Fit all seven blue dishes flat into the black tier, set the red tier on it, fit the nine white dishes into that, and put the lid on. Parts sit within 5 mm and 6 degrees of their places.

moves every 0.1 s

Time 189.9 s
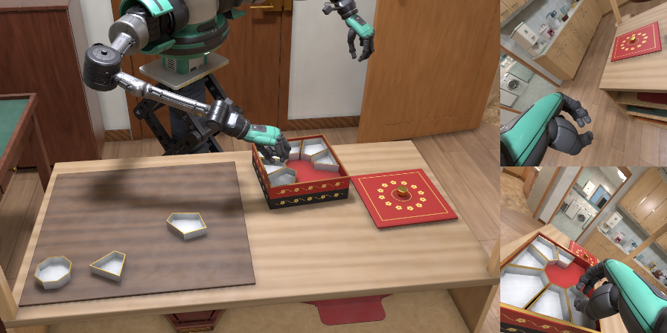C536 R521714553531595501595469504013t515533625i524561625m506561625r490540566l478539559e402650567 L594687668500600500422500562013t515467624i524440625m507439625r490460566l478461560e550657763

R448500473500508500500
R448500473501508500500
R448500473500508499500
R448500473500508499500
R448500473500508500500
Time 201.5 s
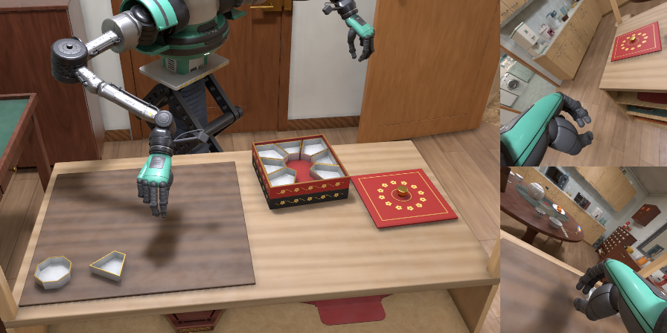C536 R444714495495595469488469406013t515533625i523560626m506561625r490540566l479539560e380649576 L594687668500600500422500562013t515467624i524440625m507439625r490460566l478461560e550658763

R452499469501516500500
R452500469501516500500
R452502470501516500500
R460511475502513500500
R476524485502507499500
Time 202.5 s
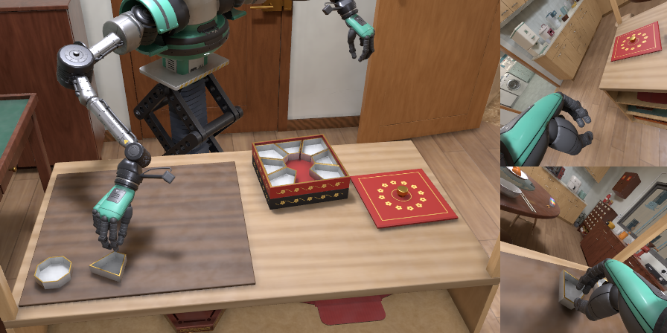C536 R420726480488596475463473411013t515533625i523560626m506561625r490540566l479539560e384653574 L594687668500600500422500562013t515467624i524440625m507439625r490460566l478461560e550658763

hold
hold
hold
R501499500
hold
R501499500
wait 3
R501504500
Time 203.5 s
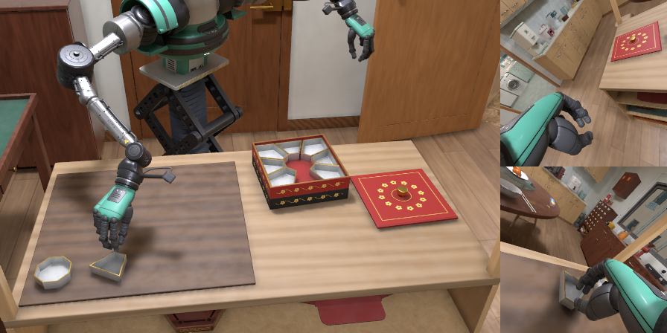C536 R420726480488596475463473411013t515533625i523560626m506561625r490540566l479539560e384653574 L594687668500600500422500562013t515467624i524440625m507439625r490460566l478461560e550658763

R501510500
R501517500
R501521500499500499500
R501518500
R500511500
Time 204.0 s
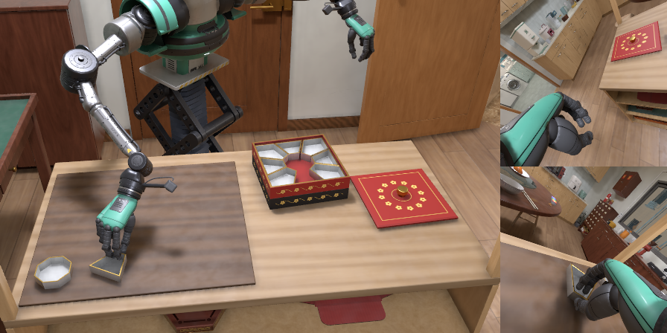C536 R421734480489596475462472412013t515533625i523560626m506561625r490540566l479539560e386656573 L594687668500600500422500562013t515467624i524440625m507439625r490460566l478461560e550658763

R500505500
hold
hold
hold
Rt500506500i500494500m500495500
hold
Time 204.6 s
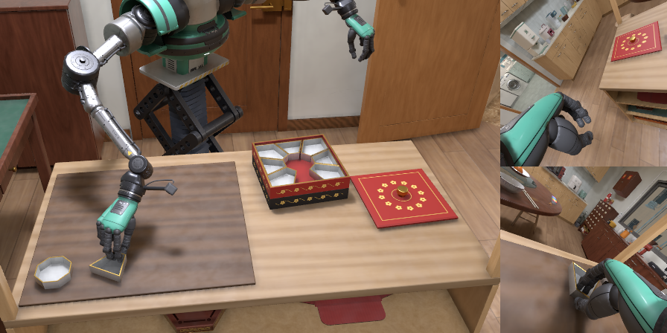C536 R421735480489596475462472412010t515534625i524559626m506559626r490540566l479539560e387656573 L594687668500600500422500562013t515467624i524440625m507439625r490460566l478461560e550658763

Rt500506500i500493500m500495500
Rt500506500i500494500m500495500
Rt500503499i500496499
Rt501508497i499495498m500497498r500501499l500501499
R500496500t501516493i498492496m500494496r500500497l500500497
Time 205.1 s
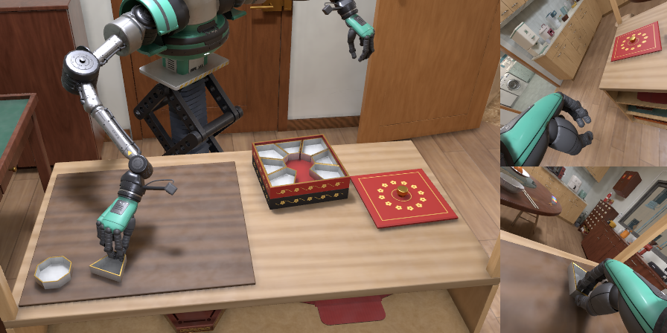C536 R421735480489596475462472412000t515539625i524553626m506554625r490540566l479539559e387656573 L594687668500600500422500562013t515467624i524440625m507439625r490460566l478461560e550658763

R500488500t502521491i497490496m499492495
R500475500i497490496r500500497l501500497
R500465501i497489495m499490495r500500497
R503457503r500500497l501501498
R510453507500498500500r500500497l500500498
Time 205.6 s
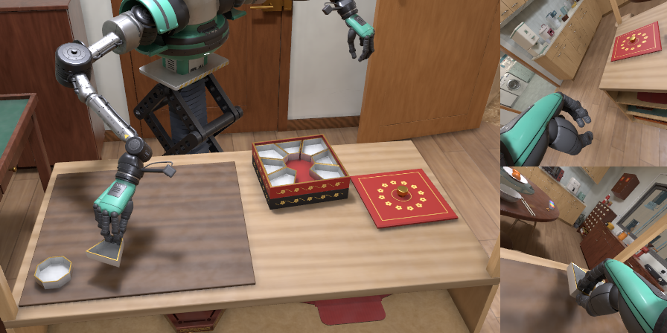C536 R422720480489596475463472412000t515541624i523553626m506554625r490540561l479540555e383652575 L594687668500600500422500562013t515467624i524440625m507439625r490460566l478461560e550658763

R521462513500496500500
R534479521500495500500i498489496r500501497l500500498
R544494527500494500500
R548499529500493500500
R548500529500493500500r499501498l500501499
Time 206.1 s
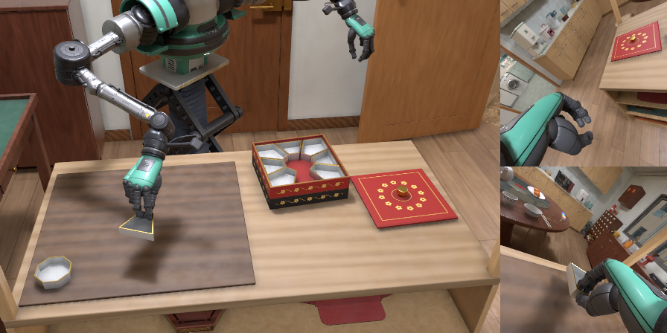C536 R439712491491596473471472409000t515540624i525553626m506554625r490541558l479540553e382650575 L594687668500600500422500562013t515467624i524440625m507439625r490460566l478461560e550658763

R547500530500493500500
R547500530500493500500
R547500529500493500500t503519493r500502499l500501499
R547500529501493500500e521508491
R547499529501493500500e523507491
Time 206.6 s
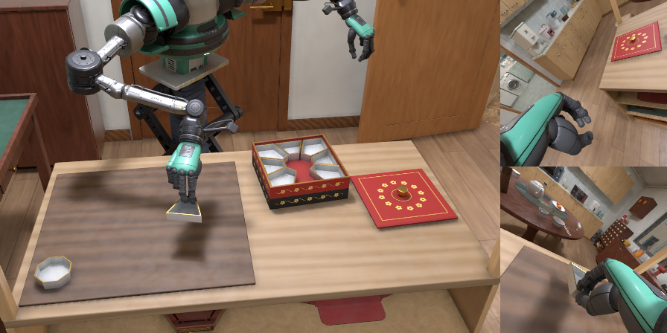C536 R464712506494596473482472406000t515540624i525552626m506554625r490543556l478541551e391655571 L594687668500600500422500562013t515467624i524440625m507439625r490460566l478461560e550658763

R547499529500493500500
R547500529500492500500
R546500529500493500500
R547499529500493500500
R547499529500493500500
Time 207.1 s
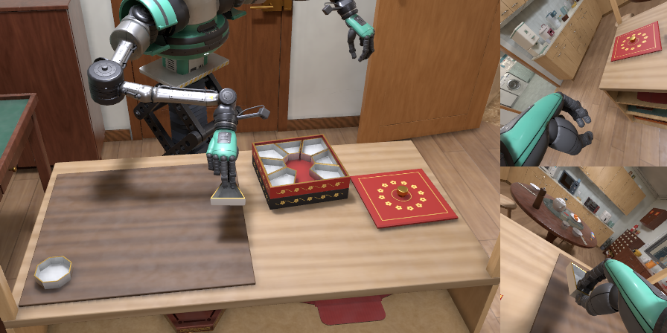C536 R488712521498596472494472404000t515540624i525553626m506554625r490543556l478541551e405661567 L594687668500600500422500562013t515467624i524440625m507439625r490460566l478461560e550657763

R547500529500493500500e535508496
R547500529500493500500e536506498
R547499529500493499500e537507500
R547499529500493499500e538509503
R546500530500493500500e539508504
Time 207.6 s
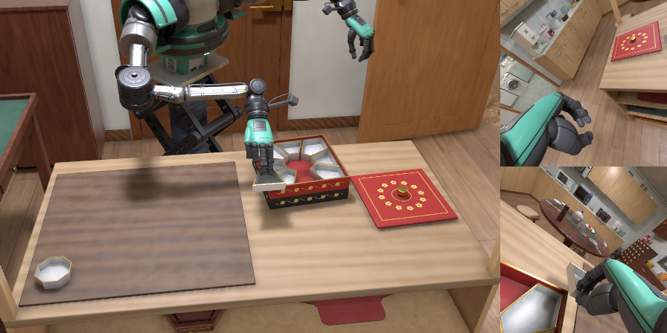C536 R513712537502596473506473404000t515540624i525553626m506554625r490543556l478541551e424665567 L594687668500600500422500562013t515467624i524440625m507439625r490460566l478461560e550658763

R547499529499492500500e541506507
R547499529499492500500e540504509
R544499527500493499500t504519492i496488495e537502510
R538501524500494499500
R528503518500496500500
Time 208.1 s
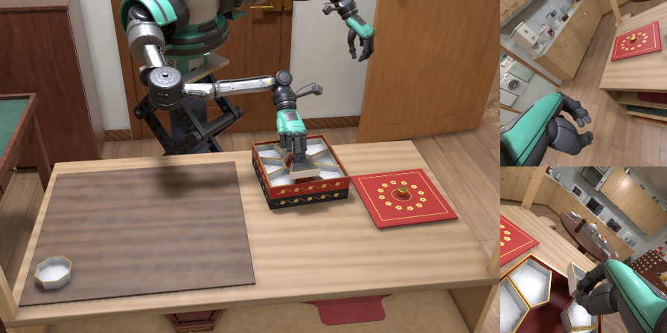C536 R537712552505596473519472406000t515540624i523553626m506554625r490543556l478541551e444667571 L594687668500600500422500562013t515467624i524440625m507439625r490460566l478461560e550658763

R517506511500497500500
R508506505
R502504502
hold
hold
R500499500
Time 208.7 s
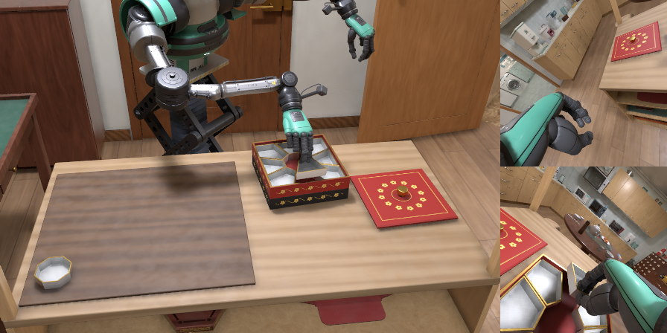C536 R540714554506596473521472406000t515540624i523553626m506554625r490543556l478541551e448669574 L594687668500600500422500562013t515467624i524440625m507439625r490460566l478461560e550658763

R500501501498501500500
R500505502496503499500
R499509503495503499500
R499510502
R500511501
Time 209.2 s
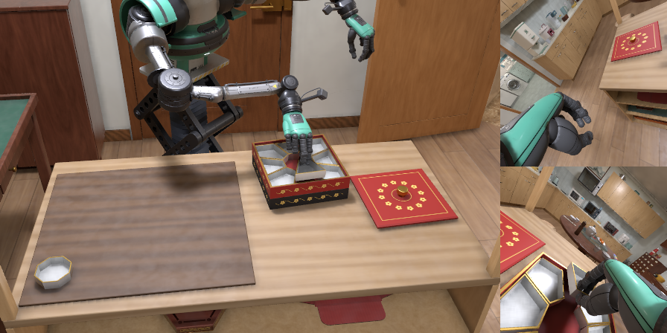C536 R540717555506594468518467407000t515540624i523553626m506554625r490543556l478541551e449671575 L594687668500600500422500562013t515467624i524440625m507439625r490460566l478461560e550658763

R500512500
R499513500
R499514500
R500513500
R500509499
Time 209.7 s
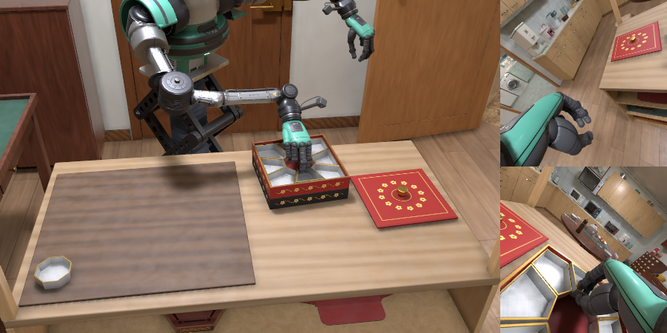C536 R540724555506594468518467407000t515540624i523553626m506554625r490543556l478541551e450674576 L594687668500600500422500562013t515467624i524440625m507439625r490460566l478461560e550658763

R500505499
R499503499
hold
hold
R500500500
hold
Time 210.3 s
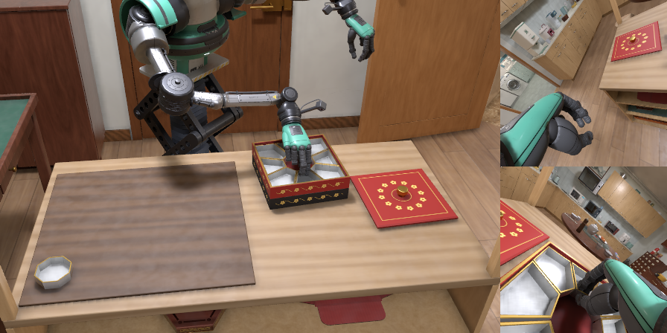C536 R540726554506594468518467407000t515540624i523553626m506554625r490543556l478541551e450674576 L594687668500600500422500562013t515467624i524440625m507439625r490460566l478461560e550658763

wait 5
R499500500t502510497i499494498m500495498
Rt500501500i500499500m500499500
Rt500499500i500501500m500501500
Rt500499500i499501500m500502500
Rt500498499i499502499m500502499
Rt500498499i500503499m500503499
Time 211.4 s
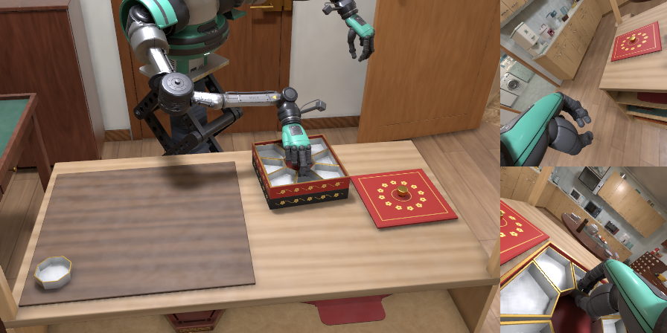C536 R540726555506594468518467407004t515538624i523555626m506556625r490543556l478541551e449674576 L594687668500600500422500562013t515467624i524440625m507439625r490460566l478461560e550658763

Rt500494500i500507500m500505500r500499504l500500502
Rt500495500i500506500l500499503
Rt500497500i500503500r500498507l501498506
hold
R500495500r500501503l500500503
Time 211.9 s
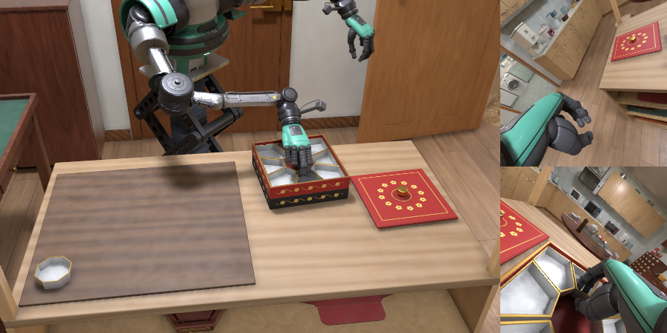C536 R540726554506594468518467407013t515533624i523561625m506561626r490541563l479539557e449674576 L594687668500600500422500562013t515467624i524440625m507439625r490460566l478461560e550658763

R500487501r500500502l500500502e501492497
R497477499
R490469495500501500500
R478472488501502501500r500499501l501500501
R464484480502504501500
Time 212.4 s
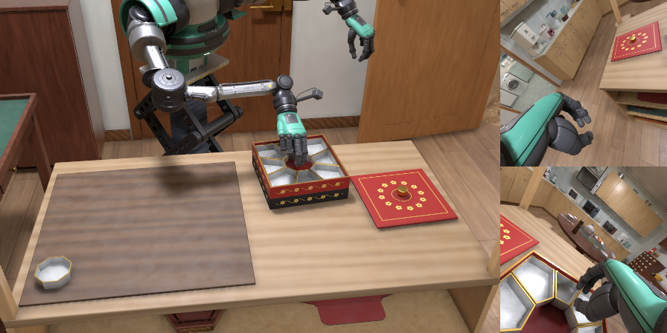C536 R536715552505595468517467407014t515533624i523561625m506561626r490540565l479539559e445670573 L594687668500600500422500562013t515467624i524440625m507439625r490460566l478461560e550658763

R454495475503505501500r500500501e459492485
R450499473503505500500e455491487
R451499472503505500500e455491490
R451499473503505501500e456492494
R451500473503505501500e456490496
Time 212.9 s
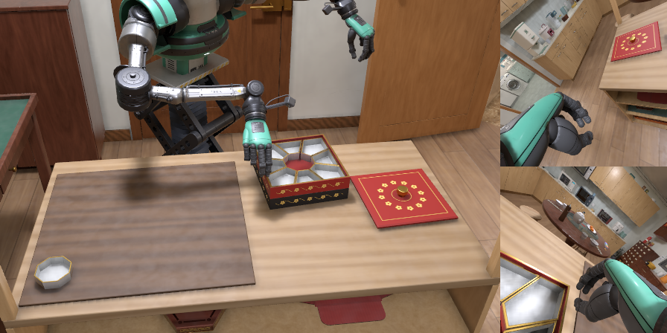C536 R509714537501596473508473404014t515533624i523561625m506561626r490540566l479539559e423666567 L594687668500600500422500562013t515467624i524440625m507439625r490460566l478461560e550658763

R451500473503505500500
R451500473503505500500
R451499473502505500500
R450500473503505501500
R451499472503505500500
